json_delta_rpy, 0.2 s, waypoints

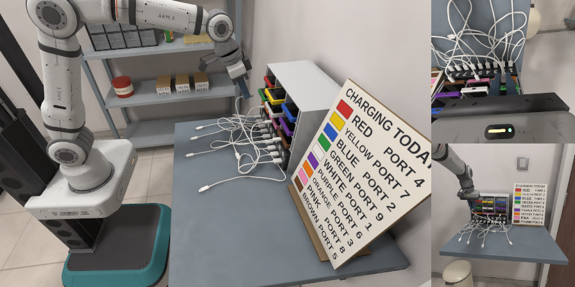R 641 101 144, 36 4 -93, -11 99 0, 11. Camera 559 -555 508, -3 75 -66, 100 0 -5

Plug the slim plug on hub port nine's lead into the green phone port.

{"arm": {"position": {"x": 3.7, "y": 0.3, "z": -3.1}, "rotation": {"roll": 0.2, "pitch": -0.1, "yaw": -0.2}, "grip": 0.00}}
